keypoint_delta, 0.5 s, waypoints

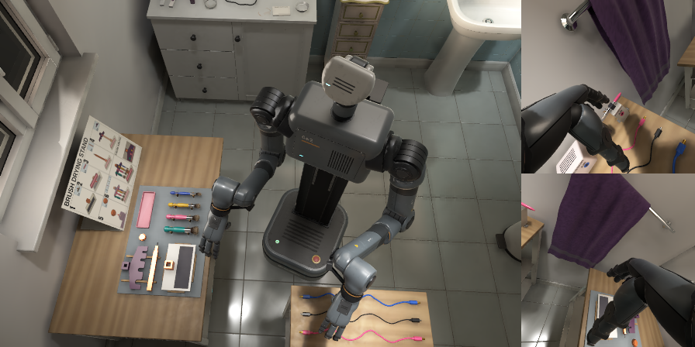R -145 1270 375, 0 100 0, -43 0 -90, 96, tips 17 -13 122, 29 106 123, 6 107 125, -18 107 121. L 218 1288 133, 0 100 0, 43 0 90, 96, tips 17 13 122, 29 -106 123, 6 -107 125, -18 -107 121. Base. Camera 1597, -1 90 44, 100 1 0

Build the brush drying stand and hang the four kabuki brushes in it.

R501500500 B544493316
